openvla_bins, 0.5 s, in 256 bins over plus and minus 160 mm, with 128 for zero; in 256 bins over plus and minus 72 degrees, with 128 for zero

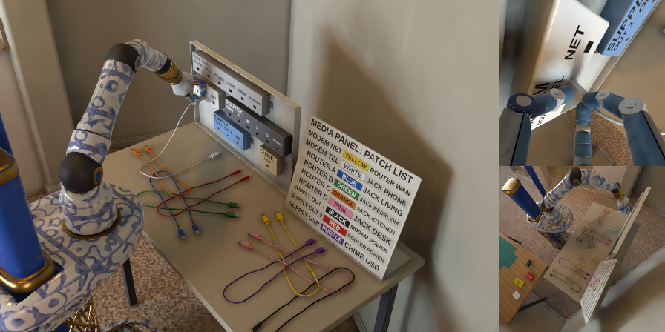R -192 -257 2099, 43 35 83, -66 75 3, 9, tips 0 -20 146, 7 6 143, -6 5 143. Base. Camera 2030, 0 -80 -60

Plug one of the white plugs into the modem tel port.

128 128 128 128 128 128 38 128 128 128 148 138 134 108 137 134 128 128 128
